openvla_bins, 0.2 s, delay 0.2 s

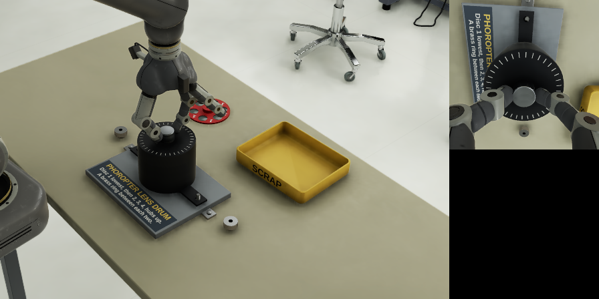R -117 -43 1502, -3 78 62, 76 -39 53, 25, tips 0 -25 175, 30 117 164, 0 23 178, -30 117 164. Camera 1043, 3 -78 -62

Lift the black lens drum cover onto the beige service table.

128 109 114 128 128 128 16 128 128 128 128 123 131 128 128 128 128 124 131
